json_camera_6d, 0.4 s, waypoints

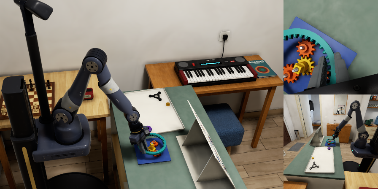R 16 293 1778, 30 86 40, -54 50 -68, 16. Base. Camera 1378, 3 -80 -61
{"arm": {"position": [0.016, 0.293, 1.778], "rotation": [0.787, 0.013, -0.617, -0.538, 0.504, -0.676], "gripper": 0.016}, "base": [0.000, 0.000, 0.000]}

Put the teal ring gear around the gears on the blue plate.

{"arm": {"position": [0.016, 0.304, 1.787], "rotation": [0.786, 0.010, -0.619, -0.537, 0.506, -0.674], "gripper": 0.001}, "base": [0.000, 0.000, 0.000]}
